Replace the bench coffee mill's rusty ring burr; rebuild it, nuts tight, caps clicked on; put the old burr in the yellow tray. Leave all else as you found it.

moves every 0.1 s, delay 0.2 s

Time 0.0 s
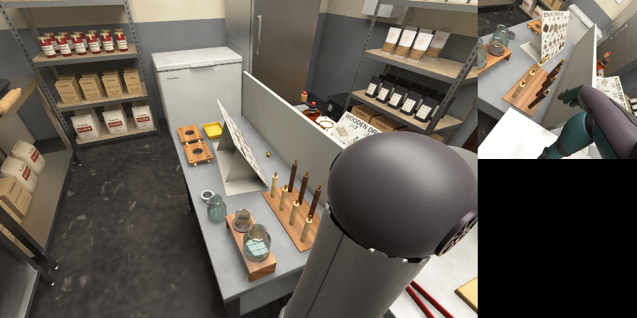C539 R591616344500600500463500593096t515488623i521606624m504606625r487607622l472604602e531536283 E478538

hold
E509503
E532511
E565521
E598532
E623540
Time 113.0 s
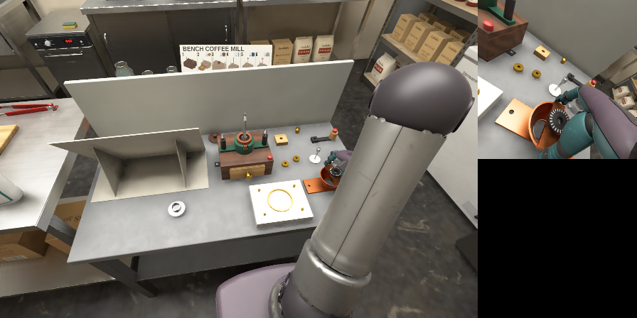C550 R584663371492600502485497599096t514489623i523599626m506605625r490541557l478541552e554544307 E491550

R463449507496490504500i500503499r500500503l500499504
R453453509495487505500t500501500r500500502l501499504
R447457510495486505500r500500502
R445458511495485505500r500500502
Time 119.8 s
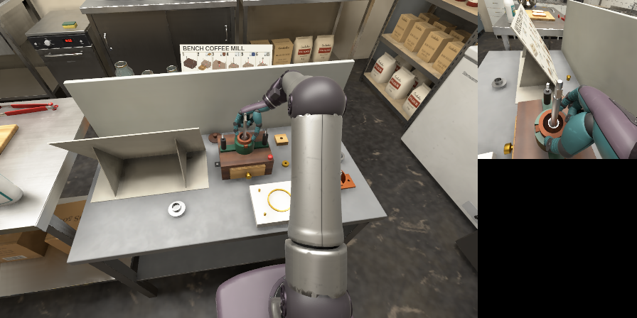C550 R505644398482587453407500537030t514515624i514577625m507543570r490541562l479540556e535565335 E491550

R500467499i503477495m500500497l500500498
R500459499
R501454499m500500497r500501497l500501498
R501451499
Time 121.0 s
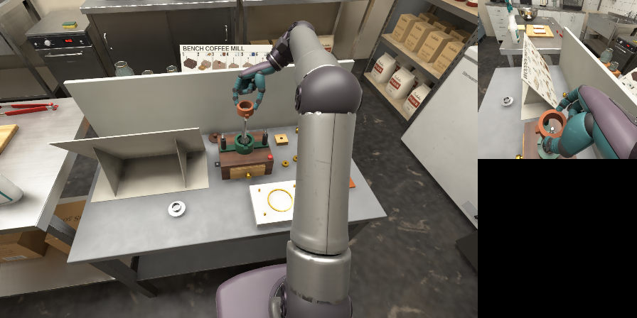C550 R505611399482587454407500537031t514515624i514577626m507544563r490542556l478542551e536557328 E491550

hold
R497494488
R492490476e492481481
R485492460499500500500
R481501450
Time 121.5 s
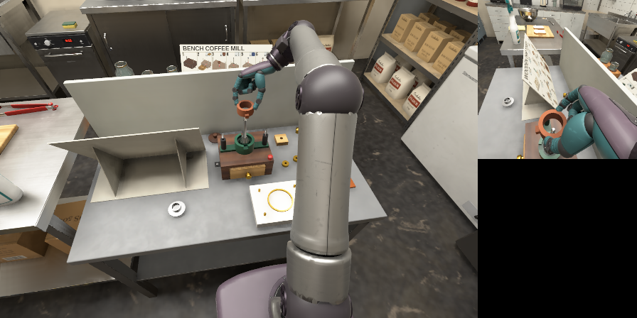C550 R504609396481587453407500537031t514515624i514577626m507544563r490542556l478542551e535554325 E491550

R480518447
R482533451
R485545456
R486551460499500499500
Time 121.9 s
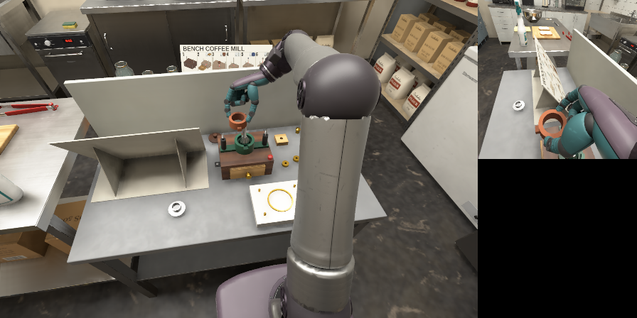C550 R497614379481586453407500537031t514515624i514577626m507544563r490542556l478542551e532544313 E491550

R486554461
R486554462
R487554462
R487554463500500500500e494503506
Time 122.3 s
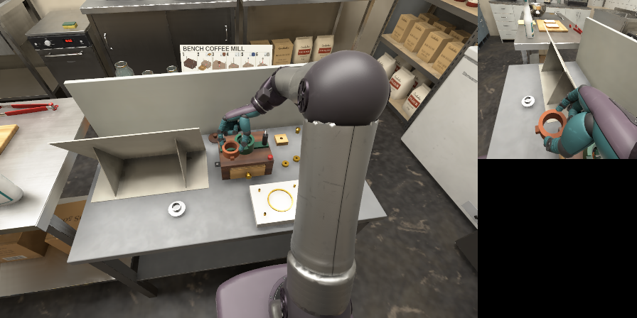C550 R492632366482586452407501537031t514515624i514577626m507544563r490542556l478542551e531542309 E491550

R487554462499500500500e493506510
R487554463
R488555465
R489555468
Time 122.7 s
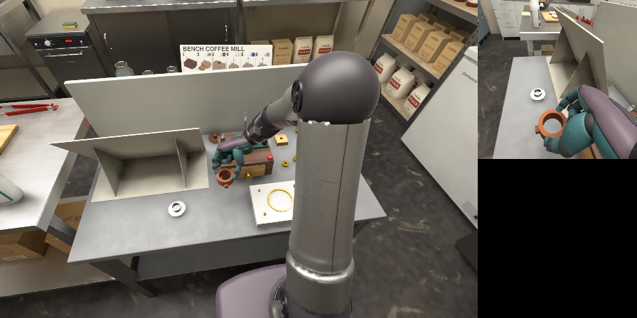C550 R488651354482585451407502537031t514515624i514577626m507544563r490542556l478542551e529544312 E491550

R493551476
R496544485
R499533493500500500500
R500522497
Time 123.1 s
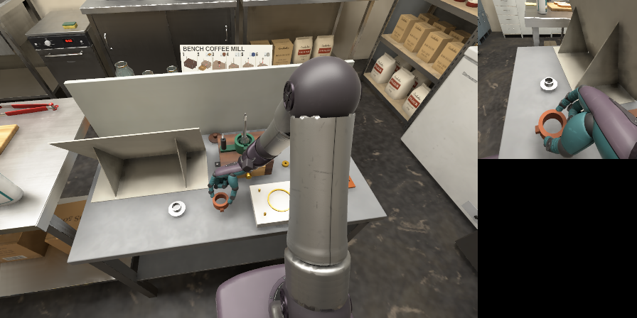C550 R485667345482585451407502537031t514515624i514577626m507544563r490542556l478542551e529548318 E491550

R501511499
R501504500
hold
hold
